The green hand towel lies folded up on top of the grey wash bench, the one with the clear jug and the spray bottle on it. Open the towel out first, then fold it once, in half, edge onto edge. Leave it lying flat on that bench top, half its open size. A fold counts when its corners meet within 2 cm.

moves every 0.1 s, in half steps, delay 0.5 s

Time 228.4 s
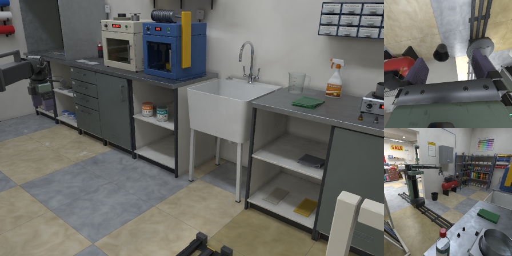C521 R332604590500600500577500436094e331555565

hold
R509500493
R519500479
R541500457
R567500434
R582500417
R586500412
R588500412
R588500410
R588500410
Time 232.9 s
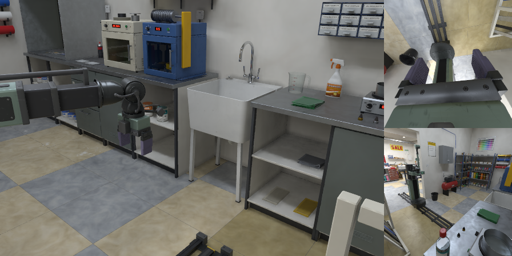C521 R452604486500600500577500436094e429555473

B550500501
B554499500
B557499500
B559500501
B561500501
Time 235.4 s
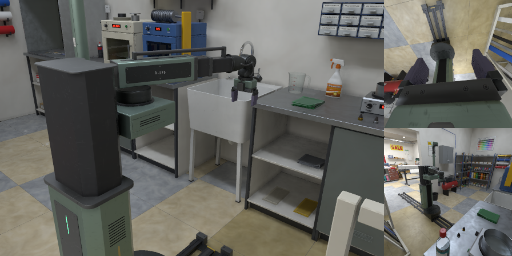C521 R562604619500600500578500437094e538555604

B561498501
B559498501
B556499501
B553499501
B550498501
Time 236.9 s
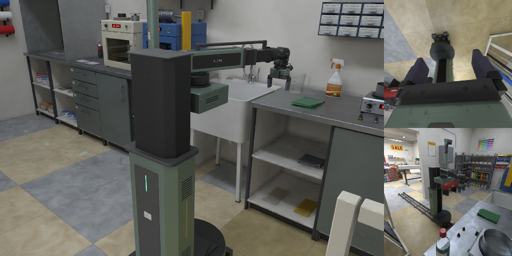C521 R620604691500600500578500438094e597555677

B508500500
hold
B507500500
B515499500
hold
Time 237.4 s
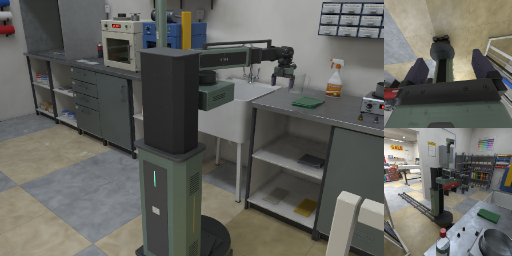C521 R628604700500600500579500438094e605555687

hold
hold
hold
hold
hold
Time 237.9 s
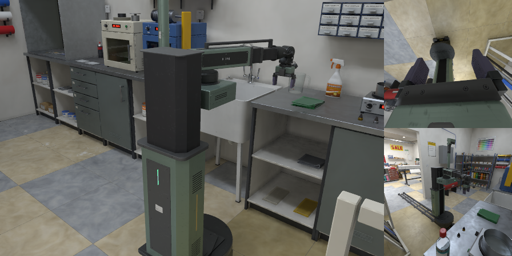C521 R631604704500600500579500438094e609555691

hold
hold
hold
hold
R511500511500510500460
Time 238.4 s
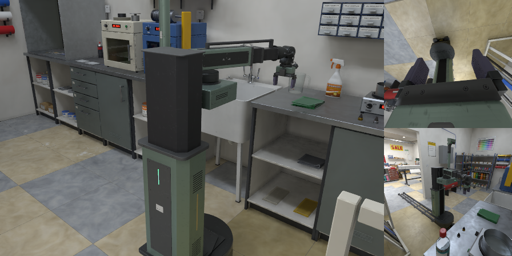C521 R631604704500600500579500438094e609555691

R526500526500526500460
R547500545500546500460
R564500561500562500500
R573500571500570500460
R577500573500574500464
R577500573502576498500
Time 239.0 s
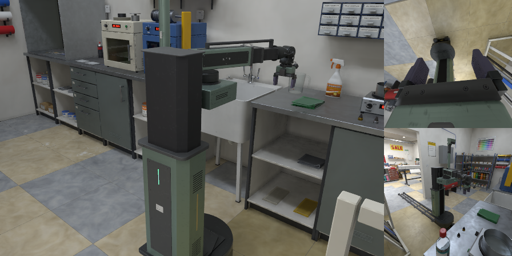C521 R631604704500600500578500437094e610555692

R577500575502576498500
R577500575500574500500
R579500574500574500500
R575500571502574498500
R568500567502568498500
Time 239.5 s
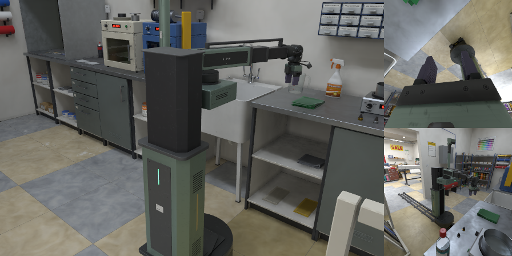C521 R649604721500600499529499404047e628555708

R551500550500550500500
R532500530500532500500
R513500513
R504500502502504498500
hold
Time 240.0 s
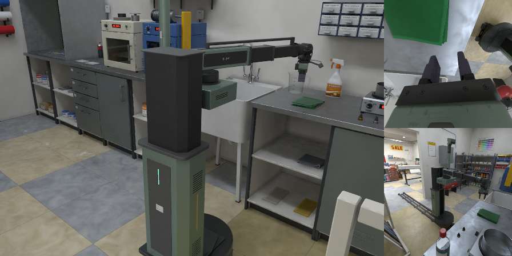C521 R670604742500600500458500409040e650555728

R500500498500500500500
hold
R500506500e500506500
R500518500e500518500
R500532500e500532500
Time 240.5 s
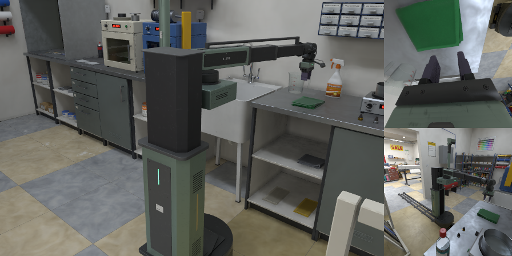C521 R678604750500600500436500423040e658555735

R500544500e500540500
R500552500e500544500
R500558500e500544500
R500558500e500544500
R500556500e500544500
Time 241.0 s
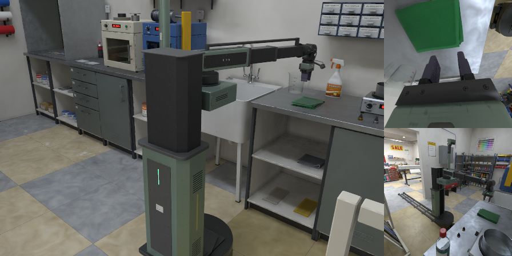C521 R678607749500600500435500424040e658557735

R500558500e500542500
R500556500e500544500
R500556500e500542500
R500556500e500542500
R500558500e500542500
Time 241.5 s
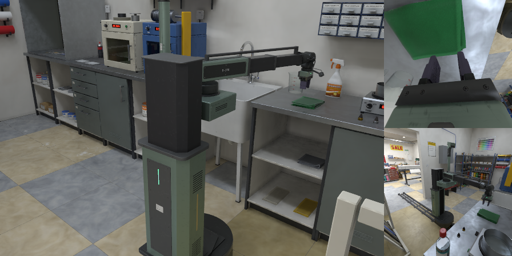C521 R678619749500600500435500424040e658569735

R500556500e500544500
R500556500e500544500
R500552500e500544500
R500542500e500542500
R500526500e500526500
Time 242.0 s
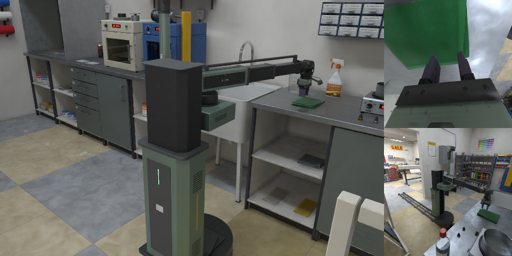C521 R678630749500600500435500424040e658581735

hold
hold
hold
hold
hold
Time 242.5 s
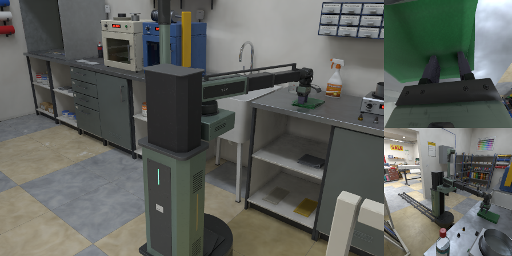C521 R678643749500600500435500424039e658594735

R500504502
hold
R500504500
hold
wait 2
R500502498500494500500
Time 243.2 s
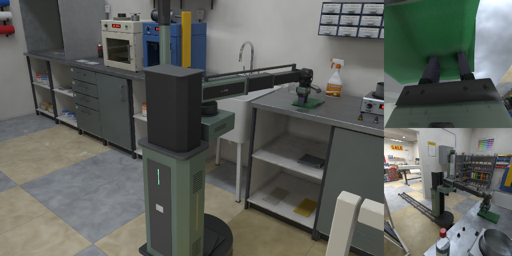C521 R678643749500600500435500424039e658595735

R502502494500488500500
R503502486500478500500
R505502480500468502500
R506502478500464500500
R506502478500462500500
R506502476498462500500
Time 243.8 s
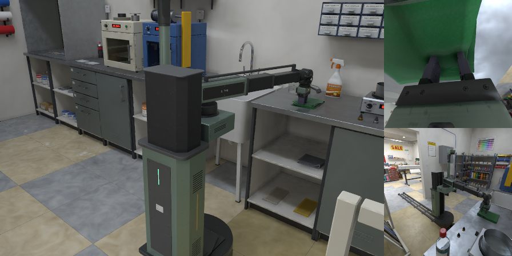C521 R678644749501600500437500422039e658595735

R508502476498462500500
R508502476500462500500
R508502476500462500500
R506502476500462500500
R506502478500462500500
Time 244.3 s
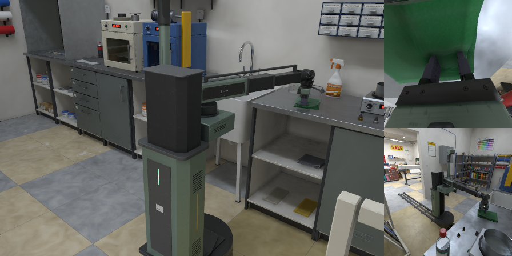C521 R679644745500600501461501408039e658595731

R506502478498462500500
R508502476498462500500
R508502476500460500500
R508502476500460500500
R506502476500462500500
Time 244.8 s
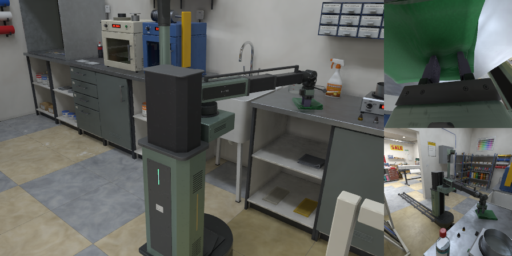C521 R680644738500600501499501400039e659595725

R506502476500462500500
R506502476498462500500
R508502476498462500500
R508502476500462500500
R506502476500462500500
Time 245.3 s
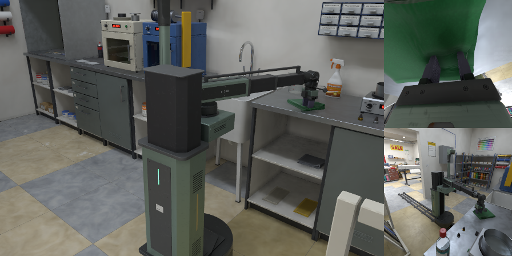C521 R682644732500600500535500406039e660595720

R506502478500462500500
R505502480500466500500
R505502484498474500500
R505502488498484500500
R505502492500492502500
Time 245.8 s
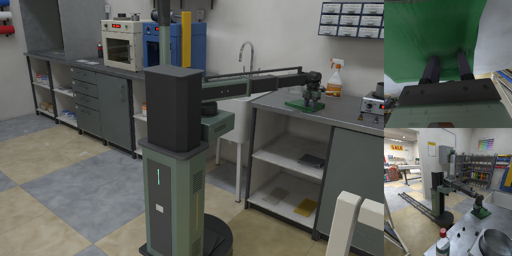C521 R683644726500600500565500424039e661595715

hold
hold
hold
R502502500506500502500
R502500500516500507500
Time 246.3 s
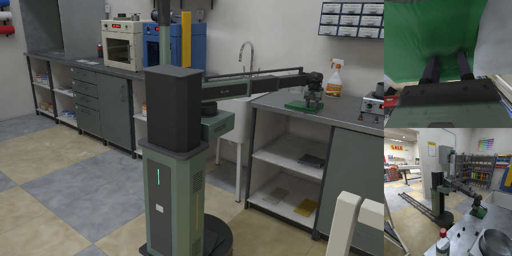C521 R683644722500600500581500442039e661595711

R502496500529500514500
R502488500541500519500
R502480500549500523500
R504470498550500524500
R517466487543504523500
R530468476533508520500
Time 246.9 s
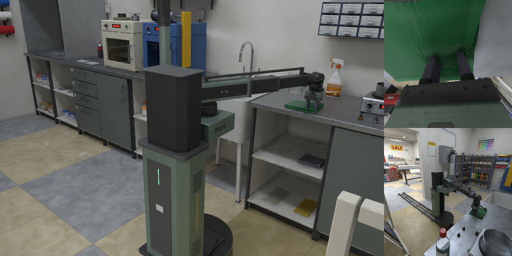C521 R683644722497600506582506442039e663595708

R532480474517510513500
R528494478502508506500
R517500487
hold
hold
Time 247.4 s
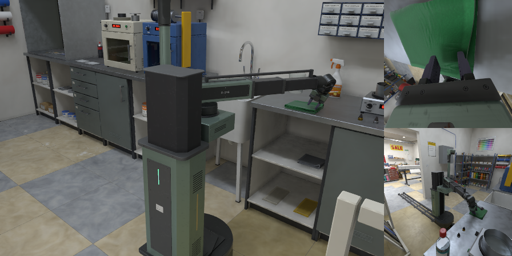C521 R684639721481589541577539450040e672595691

hold
R500502498496500500500
R502508496490500499500
R504514496484500497500
R504520496478500496500
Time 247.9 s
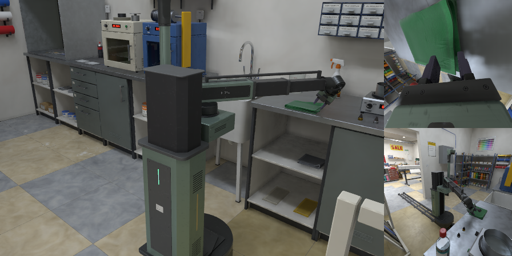C521 R691636716476583550570550450040e678595684

R502520498472498496500
R500518500470498494500
R500516500472498494500
R500512498474498496500
R500508500480498497500
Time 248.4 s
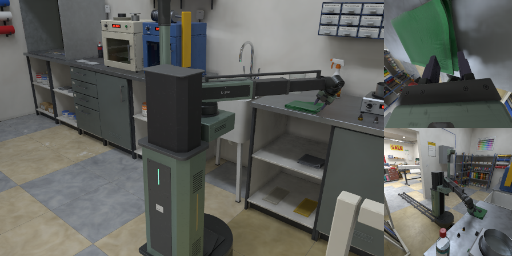C521 R691637715477587544571546447040e679595686

R500504500488498497500
hold
R500502502498500500500
hold
R500500500
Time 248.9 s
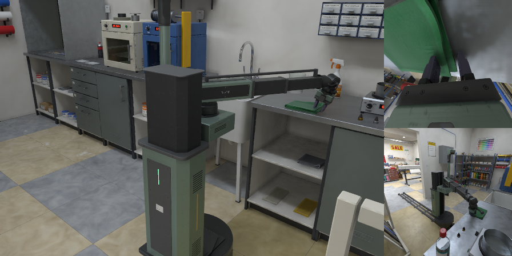C521 R692642715481596519574527438040e678595696

hold
hold
R500500500500500500496
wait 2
R500500500500500500496
hold
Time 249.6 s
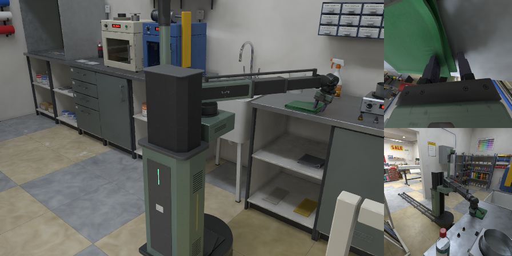C521 R692643715482597515574524437040e677595699

R500500500500500500496
hold
R500500500500500500496
hold
R500500500500500500496
hold
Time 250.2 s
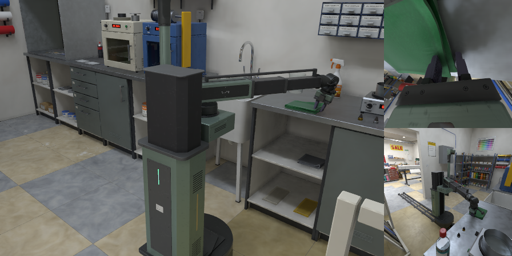C521 R692643715482597515574524437032e677595699

R500500500500500500496
hold
R500500500500500500496
hold
R500500500500500500497
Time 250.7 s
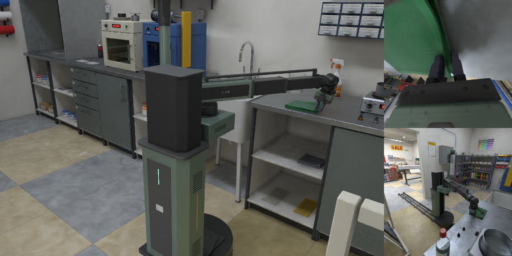C521 R692643715482597515574524437020e677595699

hold
R500500500500500500497
hold
hold
hold
hold
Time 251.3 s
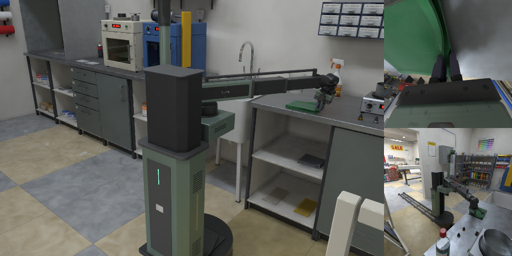C521 R692643715482597515574524437011e677595699

R500502500496500496500
R500504500493500489500
R500506502487500483500
R500506500482500477500
R498504500480502473500
R498500502478502470500
R498496502476500470500
R498494504478500470500
R496490504478500468500
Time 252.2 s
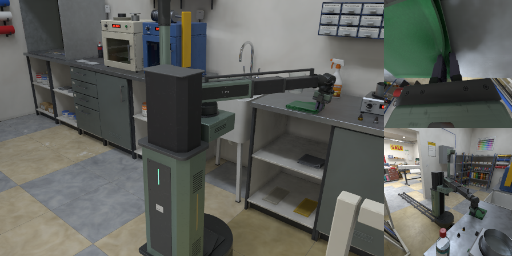C521 R692643715489599510576515436011e674595701

R496484506478500468500
R494478506478500470497
R494474506478500470500
R494472506478500472500
R493470508480500475500
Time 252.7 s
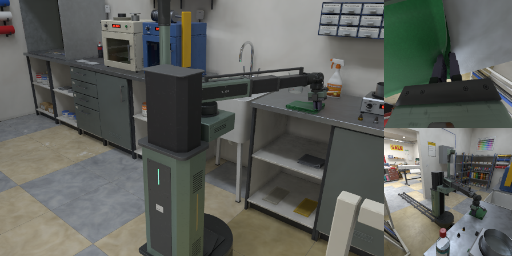C521 R691643715518598488574478436011e661595709

R494476504485500479500
R496484504491500487500
R500492502
R500498500498500498500
hold
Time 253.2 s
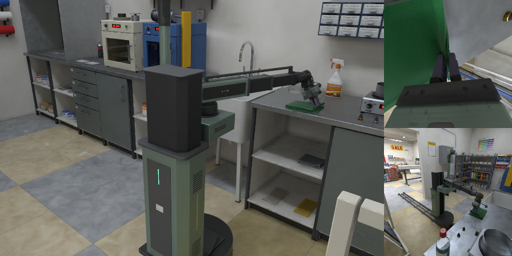C521 R689637717541586470565449444010e648595718

R500500500
hold
hold
R498494502496500496500
R496486504493500489500
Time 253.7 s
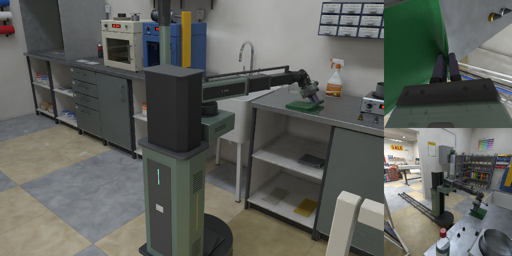C521 R689633718550578464559438448010e643595722

R489474507487502483500
R483464513482502477500
R477454520480500471500
R468448528478500468497
R455444537476500470506
R445444548478500470500
R434450558482500475506
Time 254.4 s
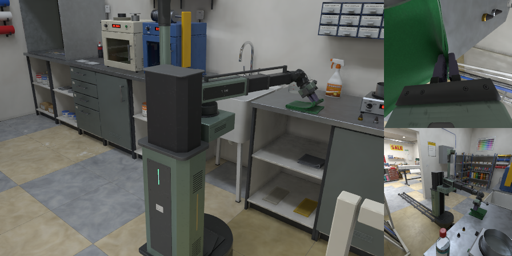C521 R687630718556572459554431452008e640595724

R425458563483500479500
R421470567489500485500
R419482569495500492500
R419496571498502500500
R419510571504502506500
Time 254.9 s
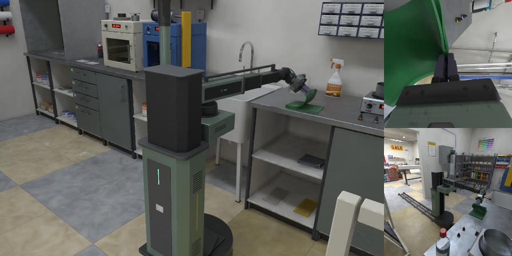C521 R677617727572545447532411468005e623595736

R419524571509500513500
R419534569513500517500
R425546563518500523500
R434556558522500530500
R445558548524500534500
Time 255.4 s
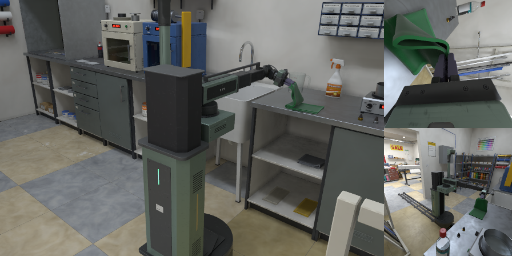C521 R655611746576531444521405476005e603595753

R455556537524500534500
R466552528524500534500
R474550524524500534500
R481546519524500534500
R483540515524500532500
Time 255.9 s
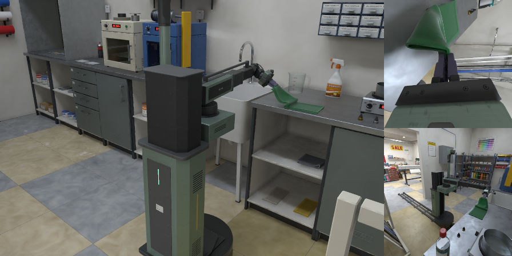C521 R635620763570551449537414464005e588595766

R487534509524500530500
R491530507522500530500
R496520506515500521500
R498512502509500513500
R498506500506500506500
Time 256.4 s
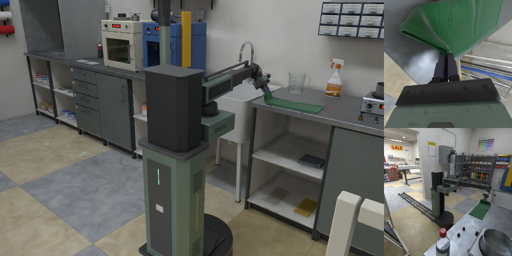C521 R626632771552576462557435449005e589595767

hold
hold
hold
hold
R500502500
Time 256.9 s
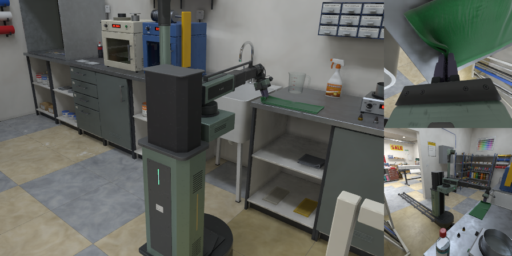C521 R624640773531592477570462440005e595595763

R500506500
R500506500
hold
hold
R500502500500500500515
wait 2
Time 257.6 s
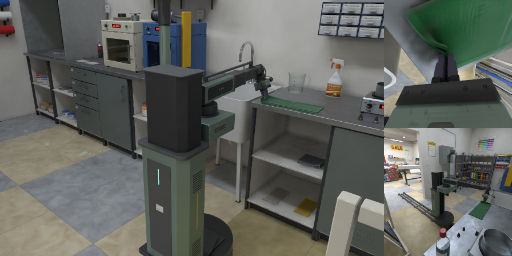C521 R624641773530593478570463439005e595596763

hold
hold
hold
hold
hold
R498498502498500498500
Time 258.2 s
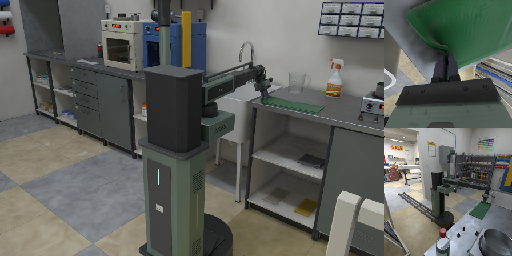C521 R624641773530593478570463439014e595596763

R491492507493500491500
R485482513485500481500
R485466513476500466500
R489450509475502454500
R496448502491508449500
R501458492516514449500
R505478486539518459500
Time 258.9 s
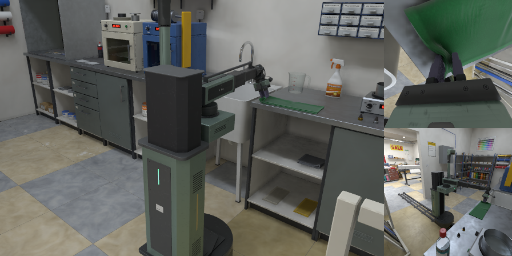C521 R623641773533591476569459440020e593596764

R505494484554518470500
R505500484560516478500
R505500484563516482500
R507500484563516488500
R505500484565516494500
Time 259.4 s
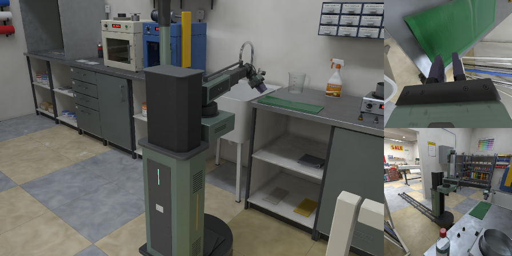C521 R620630775563569465542432441020e579596769

R505502484564516498500
R505502484564516504500
R505504486563516512500
R505506484561516520500
R505508484558518528500
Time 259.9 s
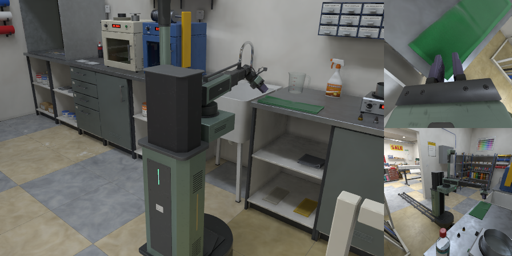C521 R622629771573568492518470406020e575596752

R505510484554518534500
R505514484547520539500
R505518484543522543500
R505518486535524547500
R505516488527522544500
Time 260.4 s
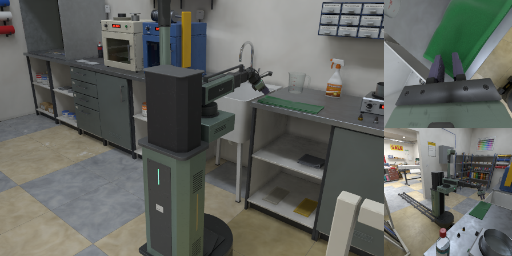C521 R624630767569569522501529404020e576596735

R503512492518516533500
R500510494509508521500
R500504498503504510500
hold
hold
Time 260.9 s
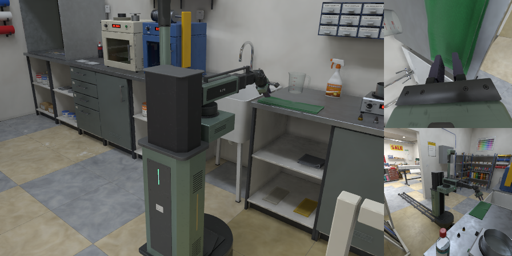C521 R625634762548577542464561429020e585596723

R498506496494500502514
R496512494489500507500
R494518494483498513500
R494524494477498518500
R496526496472500522500
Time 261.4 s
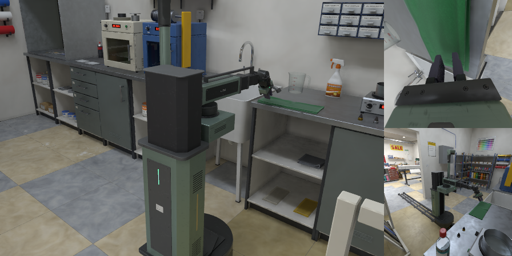C521 R625635761537581545447559439020e590596721

R498526498472500522500
R500522498472500524500
R500516500470500524500
R500510500470500522500
R500506500475502520500
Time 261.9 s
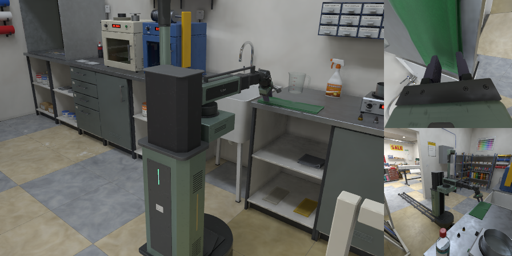C521 R624638760531587537444549433034e593596724

R500504500481502517500
R500502502487500511500
hold
R500500500
hold
